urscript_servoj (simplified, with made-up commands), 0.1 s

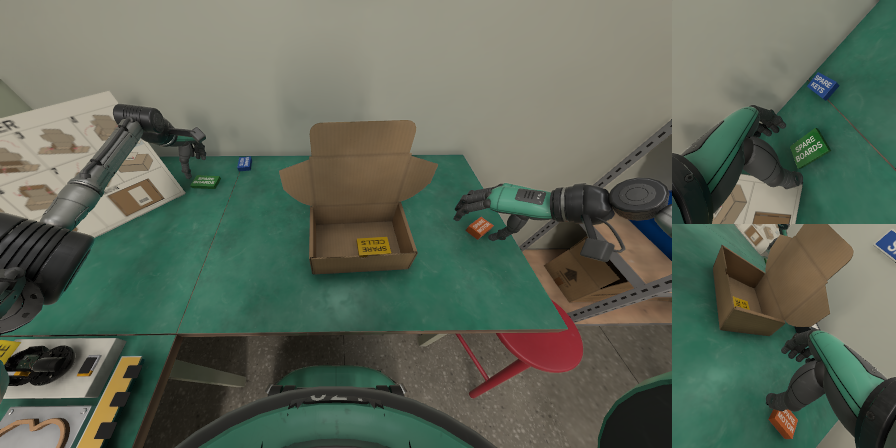R joints -23 74 20 114 106 -47 -53, 435 -319 908, 20 12 -97, 56 80 21, 69, tips 15 5 124, 21 89 125, 4 89 125, -12 90 122, -27 88 110. L joints 62 36 -35 50 40 -58 -5, 690 431 881, 0 20 -98, -100 3 1, 77, tips 15 0 124, 21 -93 126, 4 -93 125, -12 -93 122, -27 -95 107. Torso joints 263. Base. Head 0 46. Camera 125 0 1309, 62 0 -79, 0 -100 0
right: servoj([-0.3989, 1.2837, 0.3444, 1.9840, 1.8482, -0.8249, -0.9253])
right: rq_move(71)
right: set_thumb([0.015, 0.005, 0.124])
right: set_index([0.021, 0.089, 0.125])
right: set_middle([0.004, 0.089, 0.125])
right: set_ring([-0.012, 0.090, 0.122])
right: set_little([-0.027, 0.088, 0.110])
left: servoj([1.0906, 0.6289, -0.6120, 0.8685, 0.6932, -1.0127, -0.0902])
left: rq_move(50)
left: set_thumb([0.015, 0.000, 0.124])
left: set_index([0.021, -0.093, 0.126])
left: set_middle([0.004, -0.093, 0.125])
left: set_ring([-0.012, -0.093, 0.122])
left: set_little([-0.027, -0.095, 0.107])
set_torso([0.263])
set_base([0.000, 0.000, 0.0000])
set_head([0.0001, 0.8019])

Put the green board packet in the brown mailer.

right: servoj([-0.4009, 1.2815, 0.3478, 1.9846, 1.8478, -0.8271, -0.9259])
right: rq_move(70)
right: set_thumb([0.015, 0.004, 0.124])
right: set_little([-0.027, 0.091, 0.108])
left: servoj([1.0710, 0.6078, -0.6152, 0.8221, 0.6824, -0.9521, -0.1002])
left: rq_move(51)
left: set_thumb([0.015, -0.001, 0.124])
left: set_ring([-0.012, -0.094, 0.122])
set_base([0.000, 0.000, 0.0001])
